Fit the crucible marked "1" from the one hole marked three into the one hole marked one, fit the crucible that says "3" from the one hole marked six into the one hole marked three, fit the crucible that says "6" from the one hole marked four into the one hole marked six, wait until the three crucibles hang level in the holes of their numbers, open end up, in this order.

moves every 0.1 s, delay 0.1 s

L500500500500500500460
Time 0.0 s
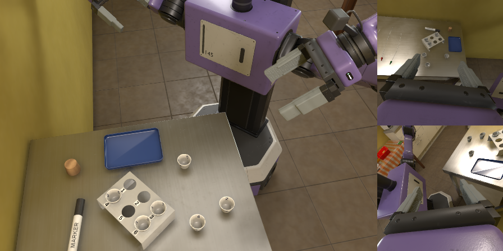C551 R467628445573553457439523424094e425644539 L540610355423563490493507599094e630638391

L498501499500498500460
L495504497501496499476
L489508494501492499500
L482513491502490499500
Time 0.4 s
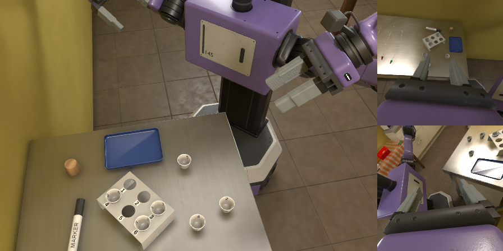C551 R467628445573553457439523424094e425644539 L539611354424563488490506599049e630638391

L474519488502488499500
L469523486502487499500
L463528483501487499500
L459530482501487499500
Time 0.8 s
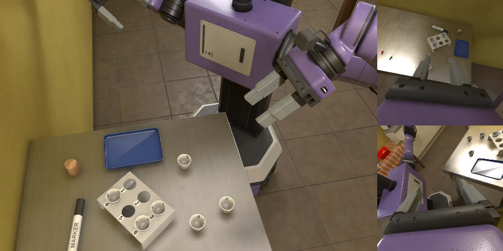C551 R467628445573553457439523424094e425644539 L530618350427565478475504597049e627638390

L456533480501487500500
L454535479501487500500
L453537479501487501500
L452538479501486501500
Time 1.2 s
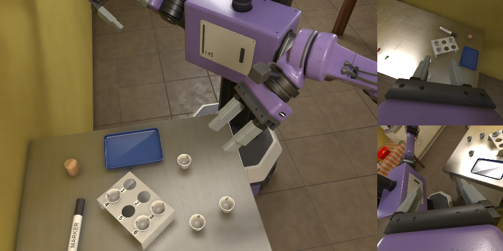C551 R467628445573553457439523424094e425644539 L514630343432566468460503592049e620636386

L454538480501486501500
L456538481500487501500
L460537482500487501500
L465535484500487502500
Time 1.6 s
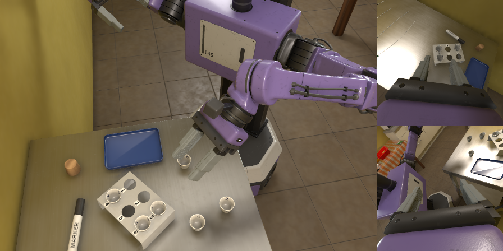C551 R467628445573553457439523424094e425644539 L497644336438566458445501584049e609636383

L471532486500487502500
L477529489499489502500
L484523492499492501500
L491515495
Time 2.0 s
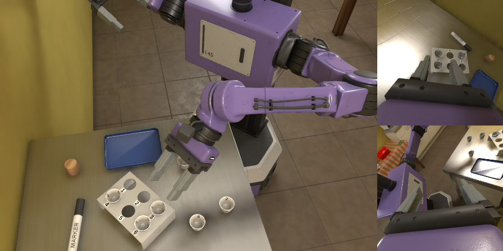C551 R467628445573553457439523424094e425644539 L486656331444565449433500575049e598636380

L496508498
L498505499
hold
L499502499
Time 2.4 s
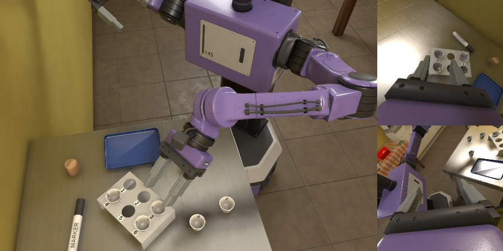C551 R467628445573553457439523424094e425644539 L485659330445565448432500573049e596637380

hold
hold
hold
L498509498
L497519495
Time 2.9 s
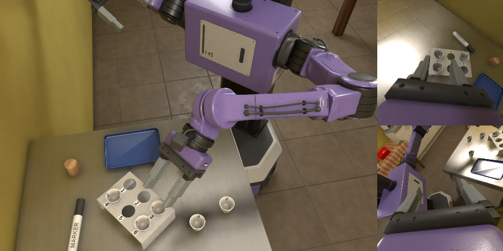C551 R467628445573553457439523424094e425644539 L484660330445565448432500573049e595637380

L496527494
L497527495
L498521497
L499514499
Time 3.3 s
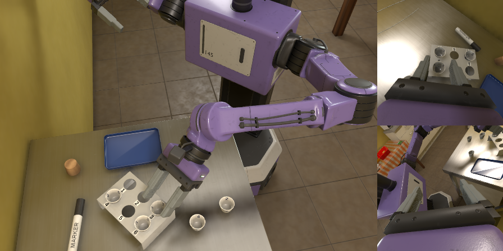C551 R467628445573553457439523424094e425644539 L483669328445565448432500573049e594640378

L500507500
L500504500
hold
hold
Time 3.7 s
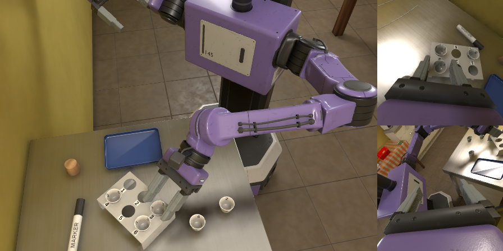C551 R467628445573553457439523424094e425644539 L483671328445565448432500573049e595642378

hold
L500500500500500500481
hold
hold
hold
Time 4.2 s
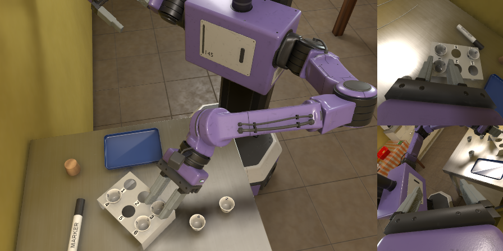C551 R467628445573553457439523424094e425644539 L483672328445565448432500573034e595642378

hold
L500500500499500499494
L500500501497500497500
L500499501496500496500
L500499501496500496500
L500499500498500498500
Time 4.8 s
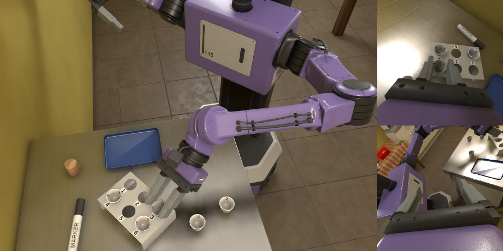C551 R467628445573553457439523424094e425644539 L483671328446565446432504573034e594641378

L500498500500500501500
L500496500503500503500
L500492500505500505500
L497484502
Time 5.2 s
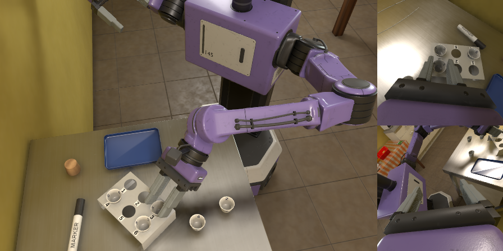C551 R467628445573553457439523424094e425644539 L483671328446564445432505573034e594640378

L492479507
L480478518
L469484529
L463490534
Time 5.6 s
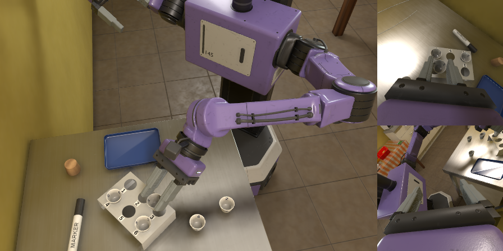C551 R467628445573553457439523424094e425644539 L480665331444565448432500573034e592638379

L464495533
L472502525
L482507517e484503501
L491509508
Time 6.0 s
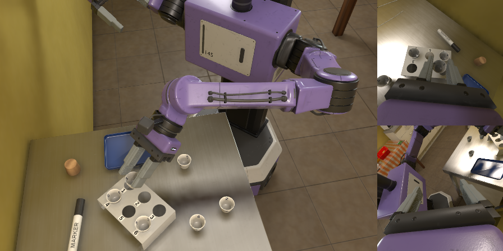C551 R467628445573553457439523424094e425644539 L468662342445565448431500573034e581635381

L497508503
L499505500
L500504500
L500504500
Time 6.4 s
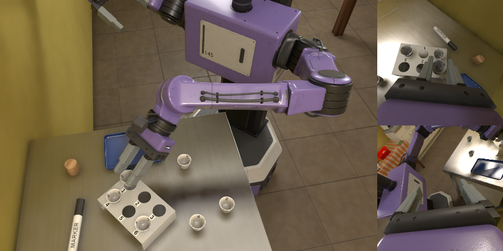C551 R467628445573553457439523424094e425644539 L465665344444564448431500573034e579636381

hold
L500502500
hold
L500501500
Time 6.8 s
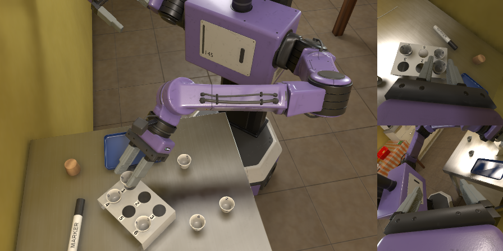C551 R467628445573553457439523424094e425644539 L465666344444565448431500573034e579637381

hold
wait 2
L501503501
L501506501
L501509500
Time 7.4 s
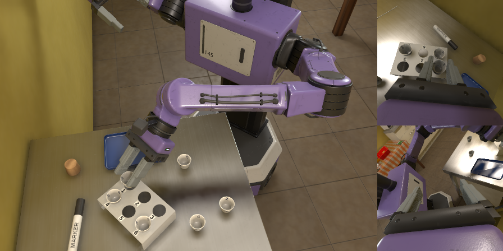C551 R467628445573553457439523424094e425644539 L465667344444565448431500573034e579637381

L501509500
L501509500
L501509500
L500506500
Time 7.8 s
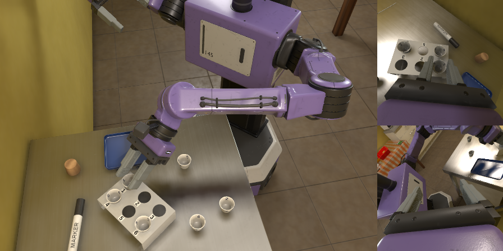C551 R467628445573553457439523424094e425644539 L466670345444564448431500573034e580638380

hold
hold
hold
L500500500500500500515
hold
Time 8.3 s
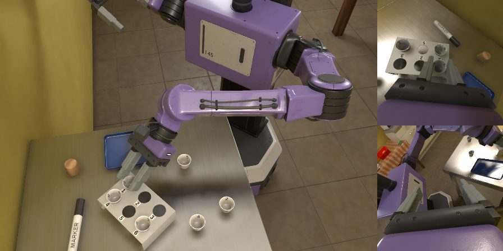C551 R467628445573553457439523424094e425644539 L466671345444565448431500573034e580639380

hold
hold
L500496500
L500489500
L501480497
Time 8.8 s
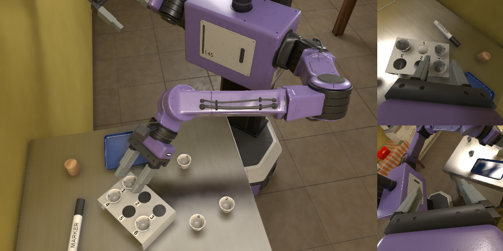C551 R467628445573553457439523424094e425644539 L466671344444565448431500573049e580639380

L504473492
L509474479
L515482463499500501500
L519492451
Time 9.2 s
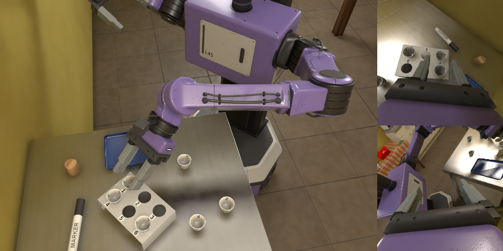C551 R467628445573553457439523424094e425644539 L467663342444565448431500573049e580636381

L521499448
L518504456
L513508469
L508510482499500501500
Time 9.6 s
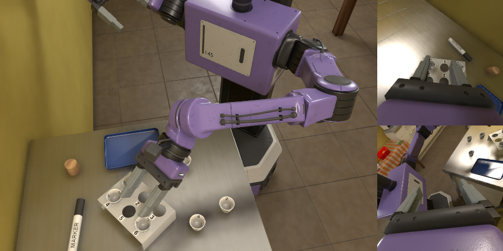C551 R467628445573553457439523424094e425644539 L473662324444564447431500573049e583639379

L504510491
L501508497
L500505500
hold
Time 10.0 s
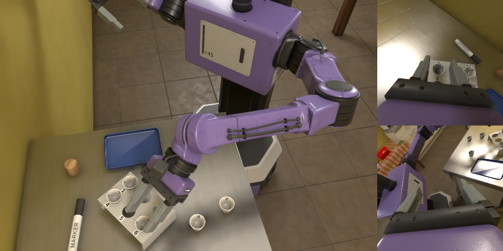C551 R467628445573553457439523424094e425644539 L475665319443563447432500573049e584642378

hold
hold
L500507500
L500514500
L500516500
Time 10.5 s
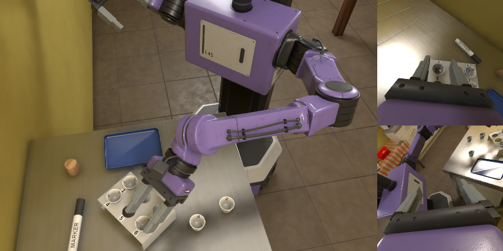C551 R467628445573553457439523424094e425644539 L475666319443563447431500573049e584642378

L500513500
L500508501
L500505501
hold
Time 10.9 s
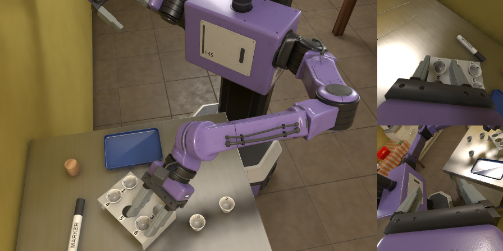C551 R467628445573553457439523424094e425644539 L475671319443563447431500573049e585644377

hold
hold
L500500500500500500481
hold
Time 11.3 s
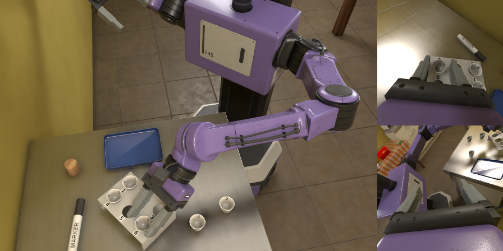C551 R467628445573553457439523424094e425644539 L475672320443563447431500573049e585644377

hold
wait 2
L500499500499500498494
L500498500497500497500
L500495500499500499500
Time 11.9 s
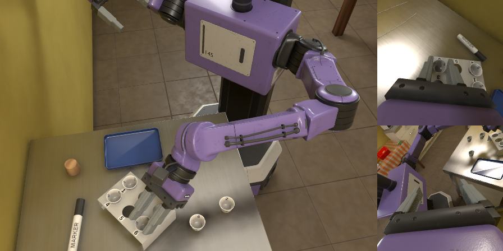C551 R467628445573553457439523424094e425644539 L475672320444563446431501573034e585644377

L500491500501500502500
L502484502
L506478505
L514478514501500500500
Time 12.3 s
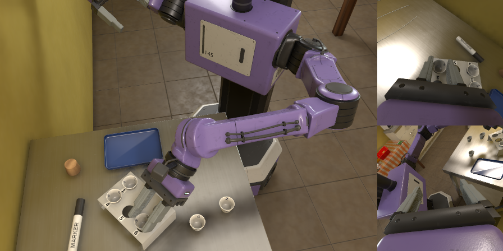C551 R467628445573553457439523424094e425644539 L475668320444563446431501573034e585643378

L520482522
L520494522
L515504517
L508509509
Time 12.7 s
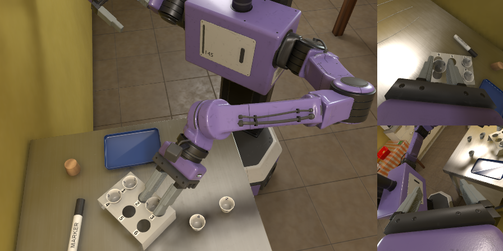C551 R467628445573553457439523424094e425644539 L482662327443563447431500573034e592640379

L503508504
L501506501
L500505500
hold
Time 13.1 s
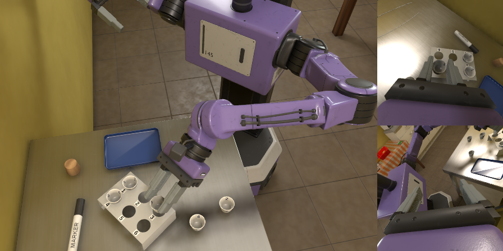C551 R467628445573553457439523424094e425644539 L483665328444563447431500573034e595640378

L500503500
hold
hold
L500501500
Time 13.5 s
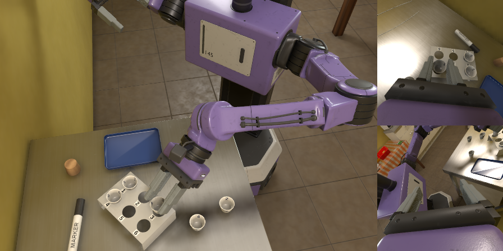C551 R467628445573553457439523424094e425644539 L483666328444563447431500573034e595641378

hold
hold
hold
L501503500
L501506500
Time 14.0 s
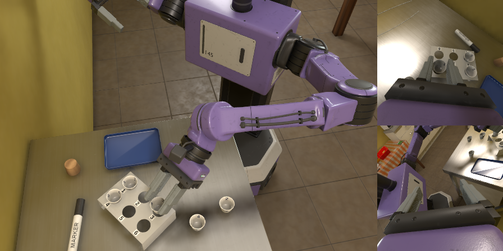C551 R467628445573553457439523424094e425644539 L483667328444563447431500573034e595641378

L501509500
L500509500
L499509500
L500509500
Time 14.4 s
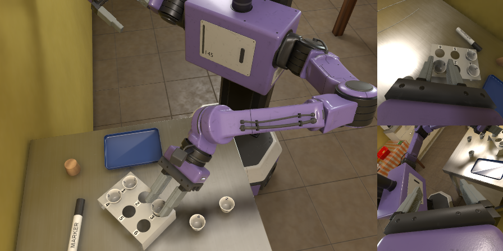C551 R467628445573553457439523424094e425644539 L483670328444563447431500573034e595642378

hold
L500503500
hold
L500500500
hold
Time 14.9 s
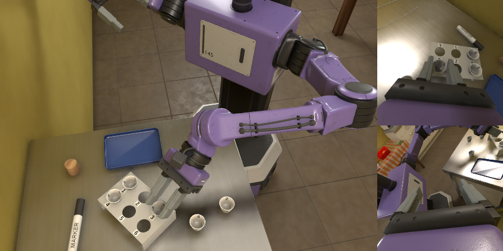C551 R467628445573553457439523424094e425644539 L483672328444563447431500573034e595643378

L500500500500500500515
hold
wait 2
L500498500
L500492500
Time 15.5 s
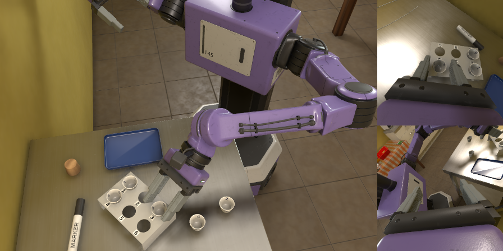C551 R467628445573553457439523424094e425644539 L483672328444563447431500573049e595643378

L499485501
L495477502
L487473505
L470477508499500501500
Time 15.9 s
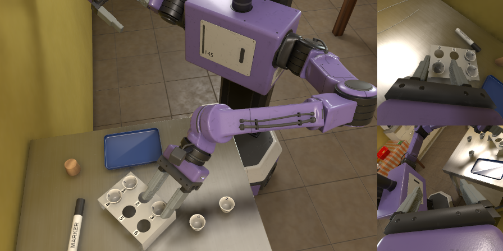C551 R467628445573553457439523424094e425644539 L483667328444563447431500573049e594641378

L455487513
L447496515
L449501515499499501500
L461505512
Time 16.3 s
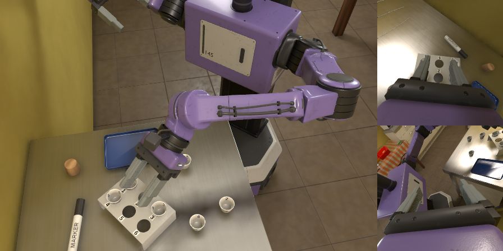C551 R467628445573553457439523424094e425644539 L469661332443563447432500573049e581638380

L474509508
L487511503
L495511501
hold
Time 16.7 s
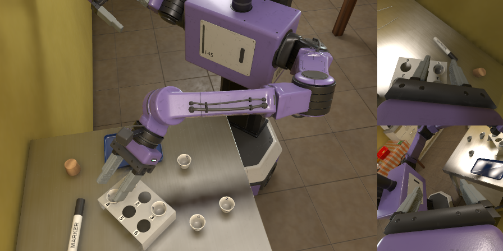C551 R467628445573553457439523424094e425644539 L458664336443562446431500572049e571638382

hold
hold
L500508500
L500515500
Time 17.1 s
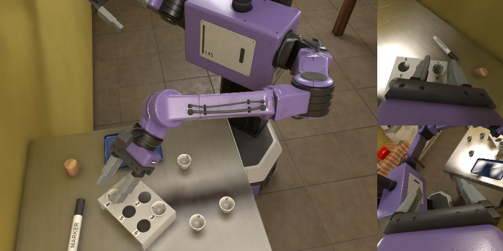C551 R467628445573553457439523424094e425644539 L458666336443562446431500572049e571639382

L500517500
L500512500
L500507500
L501505500
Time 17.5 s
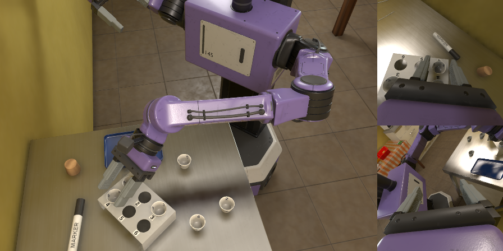C551 R467628445573553457439523424094e425644539 L457670336443562446431500572049e571641381

hold
hold
L500500500
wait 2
L500500500500500500481
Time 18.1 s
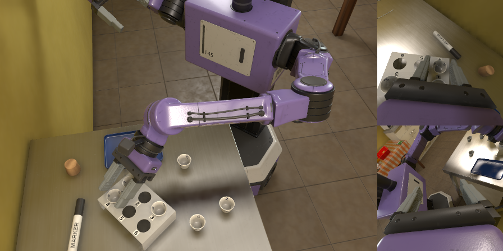C551 R467628445573553457439523424094e425644539 L458672336443562446431500572049e571641381

hold
hold
hold
L500499500501500501500
L501499500503500502494
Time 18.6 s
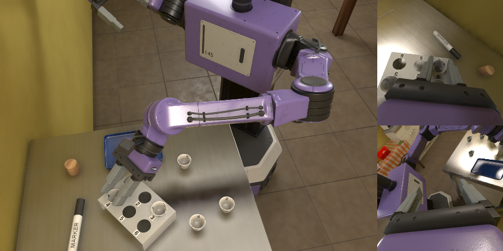C551 R467628445573553457439523424094e425644539 L458672336443562446431500572034e571641381

L501497500
L500494500500500500500
L501488499497500498500
L503480497
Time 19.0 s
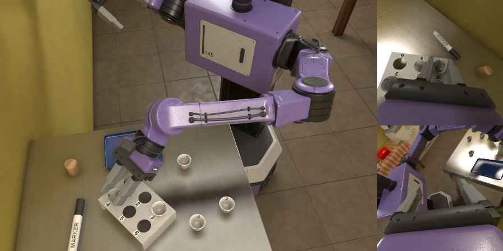C551 R467628445573553457439523424094e425644539 L458670336442562447431498572034e572641381

L513477489499500499500
L525479477
L536486468
L539492465
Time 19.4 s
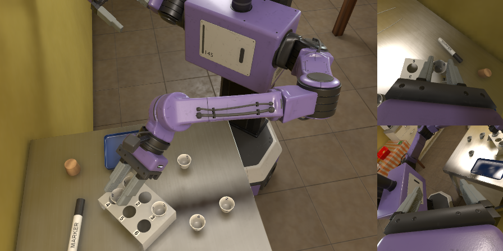C551 R467628445573553457439523424094e425644539 L463663330443562446431500572034e574639381

L533499470
L524506478
L514509487
L506509494
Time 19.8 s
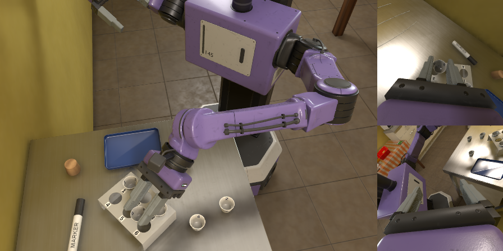C551 R467628445573553457439523424094e425644539 L474663320443562446431500572034e583640379

L502506499
L500505500
L500504500
L500503500
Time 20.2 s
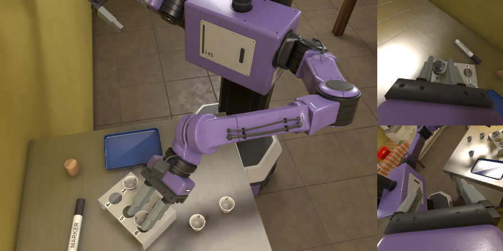C551 R467628445573553457439523424094e425644539 L475665319443562446431500572034e585642378

L500502500
hold
L500501500
L500501500
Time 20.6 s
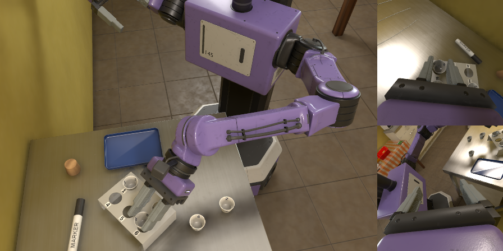C551 R467628445573553457439523424094e425644539 L475666319443562446431500572034e585642378

hold
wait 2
L501503501
L501506501
L501509500
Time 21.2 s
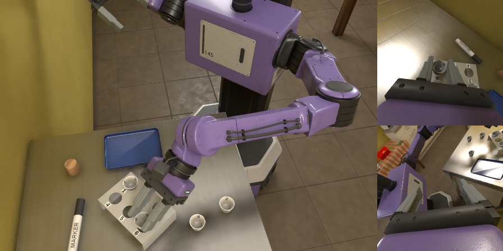C551 R467628445573553457439523424094e425644539 L475667319443562446431500572034e585642378

L500509500
L500509500
L500509500
L500506500
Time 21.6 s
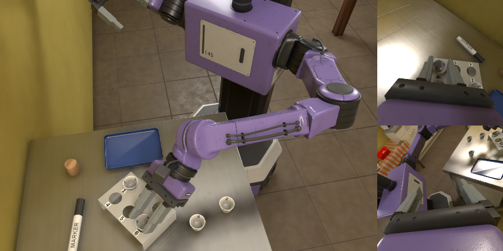C551 R467628445573553457439523424094e425644539 L475670319443562446431500572034e585643378

hold
hold
hold
L500500500500500500536
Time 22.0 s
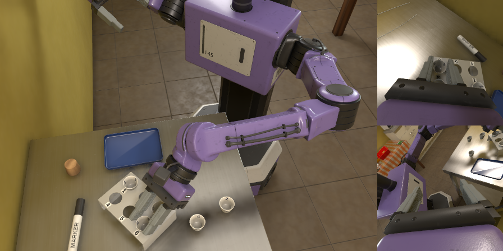C551 R467628445573553457439523424094e425644539 L475672319443562446431500572034e585644377

hold
hold
hold
L500496501
